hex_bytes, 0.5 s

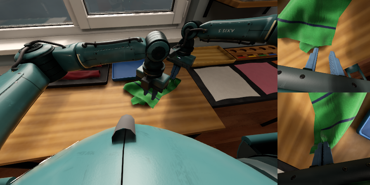R 177 364 397, -12 98 -15, -75 1 66, 2. L 46 348 265, 0 100 -1, 78 0 -62, 29. Base. Head -6 52. Camera 432, 0 78 62, 100 0 0

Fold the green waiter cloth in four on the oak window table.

7FC7F68038288C57A3FFF8BD8969AD7F18027B9BD8800800800800800
